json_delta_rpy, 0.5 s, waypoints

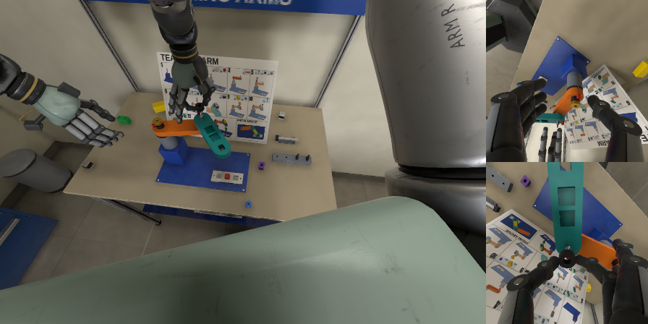R 564 27 1113, 5 1 -100, -36 93 -1, 23, tips 0 -21 144, 23 77 146, 0 20 146, -23 81 144. L 529 284 1109, 9 -40 -91, 98 22 0, 65, tips 0 42 145, 23 -40 147, 0 -40 147, -23 -40 147. Base. Camera 121 -12 1481, 49 -11 -86, -22 -98 0

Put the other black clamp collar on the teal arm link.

{"right": {"position": {"x": -0.9, "y": 0.4, "z": -23.2}, "rotation": {"roll": 0.5, "pitch": 0.4, "yaw": 0.0}, "grip": 0.06, "thumb": {"thumb_x": 0.0, "thumb_y": 6.2, "thumb_z": -2.1}, "index": {"index_x": 0.0, "index_y": -0.1, "index_z": 0.1}, "middle": {"middle_x": 0.0, "middle_y": -9.8, "middle_z": -3.5}, "ring": {"ring_x": 0.0, "ring_y": -0.1, "ring_z": 0.1}}, "left": {"position": {"x": 0.3, "y": 0.1, "z": -0.2}, "rotation": {"roll": 0.1, "pitch": 0.0, "yaw": 0.0}, "thumb": {"thumb_x": 0.0, "thumb_y": 0.3, "thumb_z": 0.0}, "index": {"index_x": 0.0, "index_y": -0.1, "index_z": 0.0}, "middle": {"middle_x": 0.0, "middle_y": -1.0, "middle_z": 0.0}, "ring": {"ring_x": 0.0, "ring_y": -0.9, "ring_z": 0.0}}, "base": {"forward": 0.1, "left": 0.1, "turn_left": 0.0}}
